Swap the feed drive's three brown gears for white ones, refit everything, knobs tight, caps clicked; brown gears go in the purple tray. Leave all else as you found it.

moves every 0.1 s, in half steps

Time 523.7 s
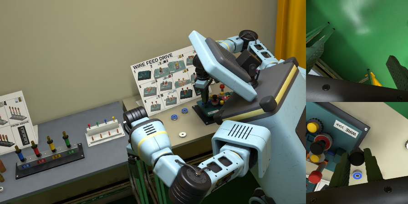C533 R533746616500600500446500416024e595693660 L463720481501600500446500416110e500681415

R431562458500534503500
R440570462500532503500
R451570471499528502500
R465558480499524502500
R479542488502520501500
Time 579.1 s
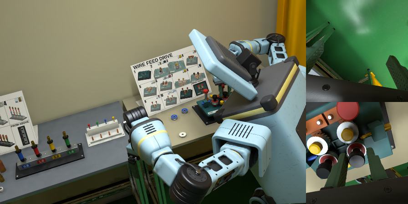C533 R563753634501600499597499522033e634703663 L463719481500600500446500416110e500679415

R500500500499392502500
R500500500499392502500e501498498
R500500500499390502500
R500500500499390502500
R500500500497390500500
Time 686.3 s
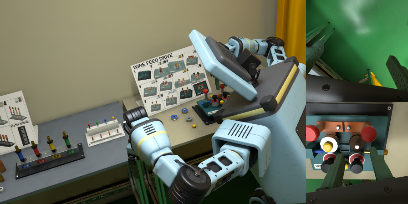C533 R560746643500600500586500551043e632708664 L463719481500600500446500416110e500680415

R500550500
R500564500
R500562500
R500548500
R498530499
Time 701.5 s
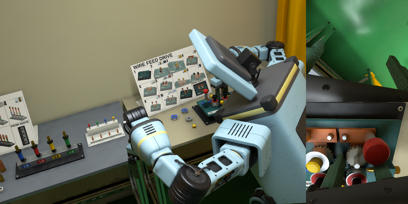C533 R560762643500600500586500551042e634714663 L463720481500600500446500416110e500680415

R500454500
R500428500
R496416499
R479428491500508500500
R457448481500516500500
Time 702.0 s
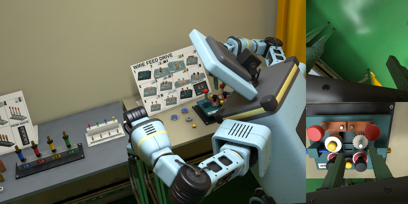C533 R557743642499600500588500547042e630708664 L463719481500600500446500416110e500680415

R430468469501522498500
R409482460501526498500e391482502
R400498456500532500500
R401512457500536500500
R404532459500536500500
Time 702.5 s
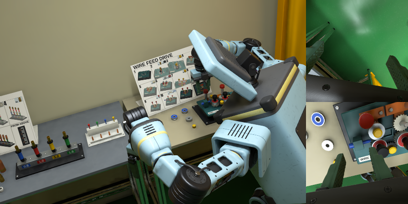C533 R532742631500600500598499521042e602705664 L463719481500600500446500416110e500681415

R410548462500536500500
R422566466500538503500
R433578472500538503500
R449590477500534500500
R464592484500530500500e468534485
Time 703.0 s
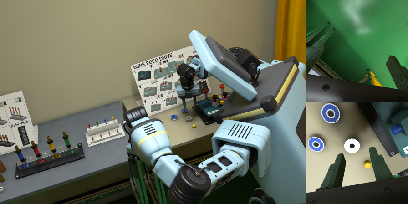C533 R514762623501600500599499487042e583713658 L463719481500600500446500416110e500681415

R478576492500526503500e486530492
R488552496500522503500
R496526499
R500508500500504500500
R500500500
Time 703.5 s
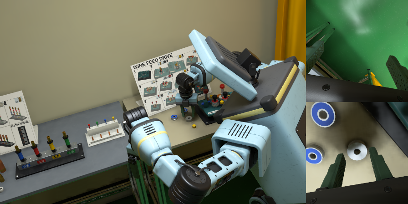C533 R511771623500600500597500474042e580718656 L463720481500600500446500416110e500681415

hold
R500502500
R500516500
R500528500
R500528500
R500520500
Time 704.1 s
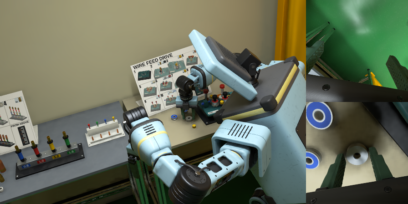C533 R511776623500600500597500474042e580720656 L463720481500600500446500416110e500681415

R500512500
hold
hold
R500500500500500500460
R500500500500500500460
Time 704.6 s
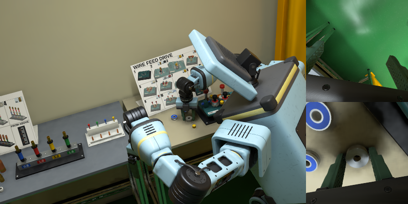C533 R511777623500600500597500474036e580721656 L463719481500600500446500416110e500681415

R500500500500500500460
R500500500500500500490
R500500500500500500490
R500500500500500500490
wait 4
R500480500
R503458500500498500500
R507432503500492500500
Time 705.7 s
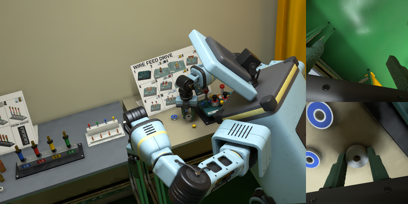C533 R512773623500600500597500475036e581719656 L463720481501600500446500416110e500681415

R519414508500486500500
R536412516500482500500
R551420523500478500500
R563432530500476500500e561464523
R573442533500474500500
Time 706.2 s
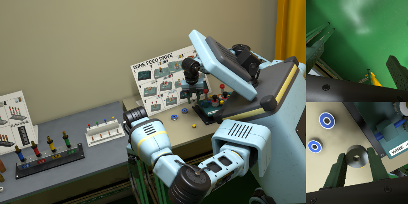C533 R522752627499600500600501492036e591709661 L463719481501600500446500416110e500681415

R582454535498472499500
R585464538498472499500
R588476540500474500500
R590484538500474500500
R588496537500474497500
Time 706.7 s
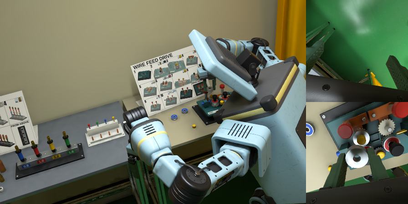C533 R546743637499600500598501518036e615707665 L463720481501600500446500416110e500681415

R581504537500476497500
R560510528500480500500
R537512517500486500500
R518510507500492500500
hold
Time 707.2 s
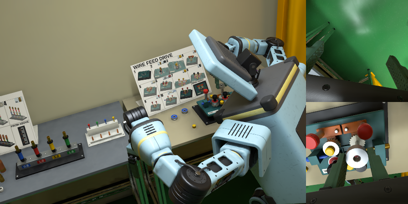C533 R560745643500600500594500534036e632709664 L463719481500600500446500416110e500681415

hold
hold
R500516500
R500532500
R500534500
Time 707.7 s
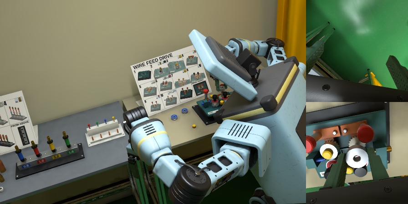C533 R560750643500600500594500534036e633710664 L463719481500600500446500416110e500681415

R500528500
R500522500
R500520500
R500526500
R500532500
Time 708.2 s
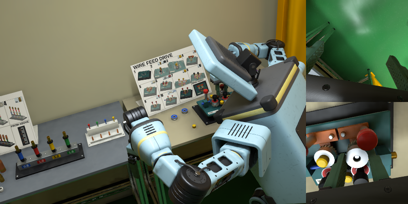C533 R560757643500600500594500534036e634712663 L463719481500600500446500416110e500681415

R499528502
R499518502
hold
hold
hold
R500502500500500500514
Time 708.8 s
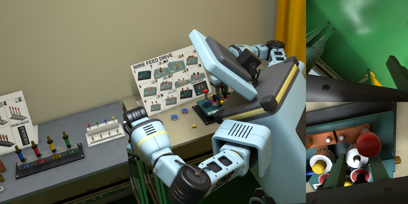C533 R560760643500600500594500534036e634713663 L463719481500600500446500416110e500681415

R499502502500500500507
R500502500
hold
R500488500
R500468500e494484501
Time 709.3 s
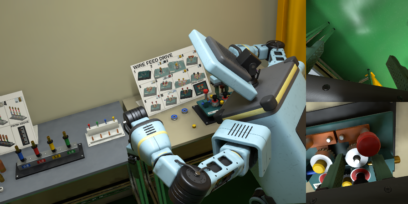C533 R560758643500600500594500534043e634713663 L463720481500600500446500416110e500681415

R500446500
R498430499
R484430487
R464444468
R440464450501500498485
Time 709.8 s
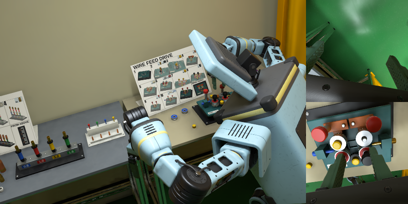C533 R555742639500600500594500534043e627708665 L463719481500600500446500416110e500681415

R426482436
R421498432e391486495
R421512432e396494489
R423528433e403500484
R427546434e411512480
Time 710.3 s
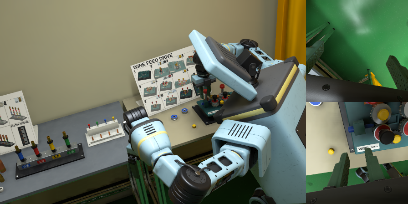C533 R534745621500600501594499534028e598706663 L463720481501600500446500416110e500681415

R432556441
R439570446
R447580455
R456584462
R467576471
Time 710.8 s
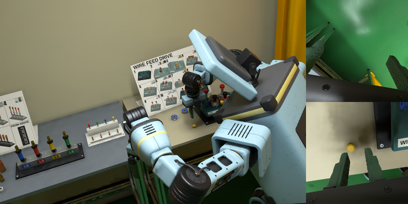C533 R519765608501600500594499534028e579714656 L463720481500600500446500416110e500680415

R478558482
R489534491
R497514497
hold
R500500500
hold
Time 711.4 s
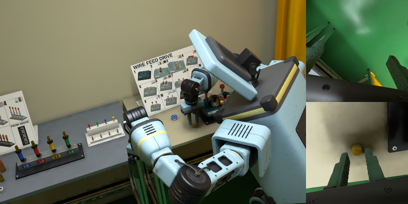C533 R517771606500600500594500534028e576719654 L463719481500600500446500416110e500680415

R500510500
R500524500500498500500
R500530500
R500526500
R500516500
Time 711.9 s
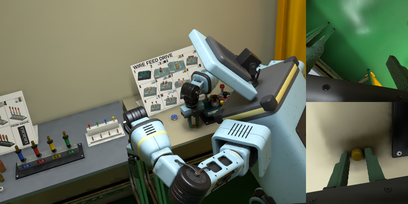C533 R516776606500600500594500534028e576722654 L463719481500600500446500416110e500680415

R500506500
hold
R500500500500500500472
hold
hold
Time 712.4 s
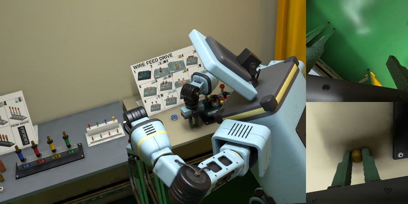C533 R516777606500600500594500534018e576722654 L463719481500600500446500416110e500680415

hold
hold
hold
R500480500
R502456501
R509430508e508460509
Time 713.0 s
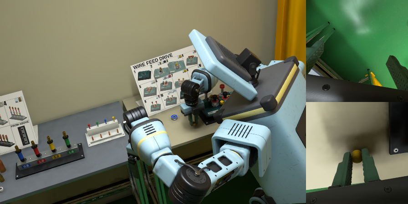C533 R517771606500600500594500535018e576720654 L463720481500600500446500416110e500680415

R519414518e519450515
R533410532
R547420540
R560432550
R566446558
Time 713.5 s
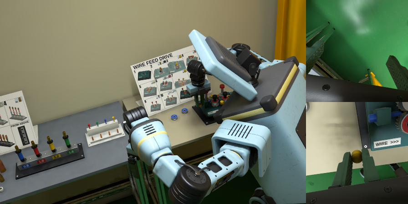C533 R529749617499600500594500534018e588709660 L463719481501600500446500416110e500681415

R571458562
R574468564
R577478567
R579488568
R576500566
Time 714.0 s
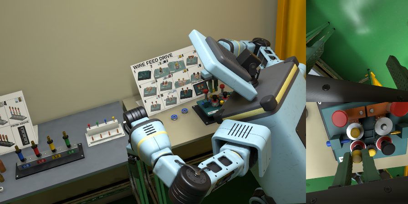C533 R550743634500600500594500534018e614707665 L463719481501600500446500416110e500681415

R569510561
R552514547500500500500
R533514532
R516508515
R505504504
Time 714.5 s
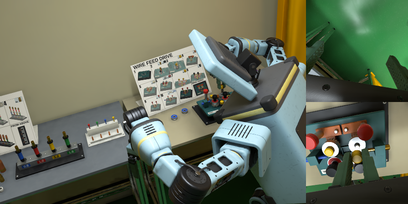C533 R560746643500600500594500534018e632709664 L463719481500600500446500416110e500681415

hold
R500500500
R500502500
R500516500
R500530500e508500499
R500532500
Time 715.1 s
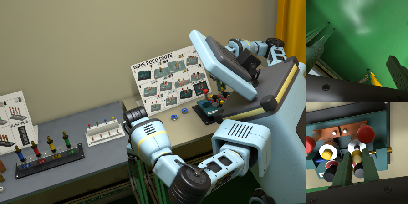C533 R560750643500600500594500534018e633709664 L463719481500600500446500416110e500680415

R500528500
R500524500
R500518500
R500518500
R500518500
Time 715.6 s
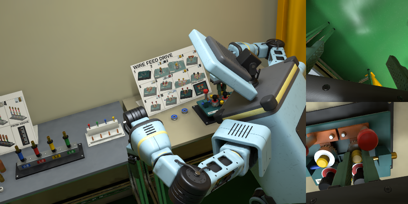C533 R560756643500600500594500534018e634711663 L463720481500600500446500416110e500680415

R500516500
R500516500
hold
hold
R500506500
R500498500
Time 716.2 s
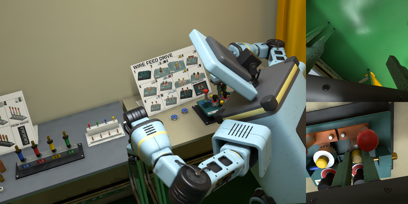C533 R560756643500600501594500534018e634711663 L463720481500600500446500416110e500680415

R500496500
hold
hold
R500496500500500500514
R500496500500500500510
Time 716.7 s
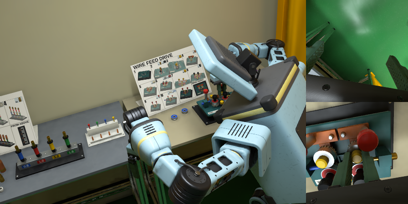C533 R560756643500600500594500534025e634711663 L463719481500600500446500416110e500680415

hold
hold
R500496500
R500480500
R500460500
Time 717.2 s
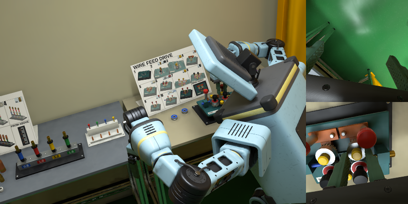C533 R560753643500600500594500534028e633711663 L463719481500600500446500416110e500680415

R503448505500498500500
R514446514498494499495
R539458534498488499500
R563476553500484500500
R574498564500480500500
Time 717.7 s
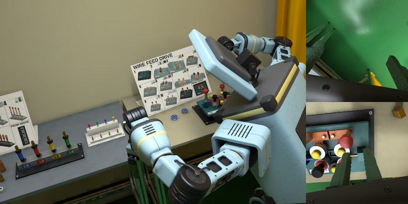C533 R570742652500600500590500543023e641708661 L463720481501600500446500416110e500680415

R576520566500476500500
R571540562500476500500
R565554557500476500500
R555566549500476500500e558504469
R546572539500478500500e546506475
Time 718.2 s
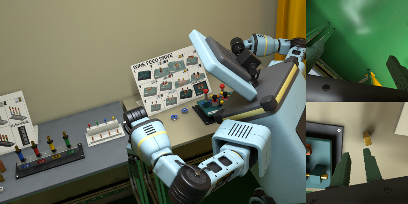C533 R588756667500600499578500563023e661709652 L463720481501600500446500416110e500681415

R531560525502480501500e527504483
R517542514502484501500
R508522506
hold
hold
hold
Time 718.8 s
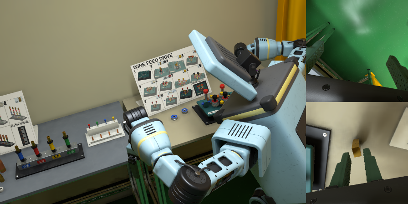C533 R591763670500600500572500569023e666709650 L463719481500600500446500416110e500681415

R500514500500498500500
R500528500
R500528500
R500518500
R498510499
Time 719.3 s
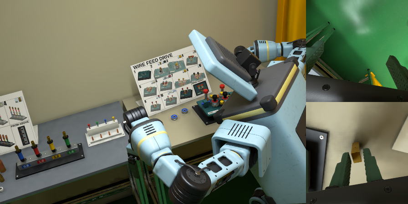C533 R591769670500600500571500570023e665709650 L463719481500600500446500416110e500681415

hold
R500500500
R500498500500500500477
hold
R500500500
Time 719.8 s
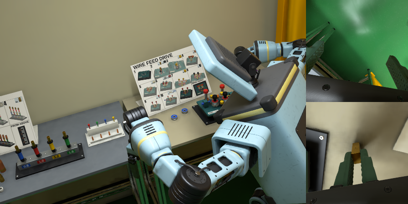C533 R591769670500600500571500570014e665709650 L463719481500600500446500416110e500681415

hold
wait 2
R500478500500498500500
R497456497500494500500
R483434483500482500500
R467422471500470500500
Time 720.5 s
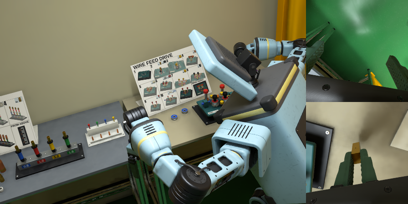C533 R590761668500600500567501574013e665709650 L463719481500600500446500416110e500681415

R453416460501460498500
R445420451501452498500
R440426444500446500500
R437432442497444500500
R430442437498442499500e410484533 Le501500498
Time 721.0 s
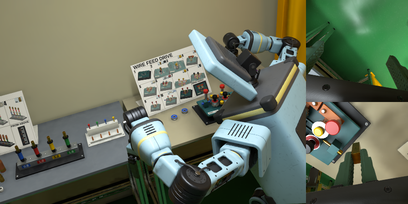C533 R575740655500600500527500596013e648708659 L463719481500600500446500416110e500681415

R427456434500444500500
R424478432500446500500
R427500434500450500500
R446518452499458502500
R468524469499466502500
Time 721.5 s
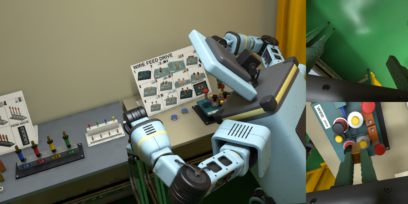C533 R556735638500600500479500598013e624706665 L463720481501600500446500416110e500680415

R486518486499480502500
R497506497500494500500
R500500500
hold
R500502500
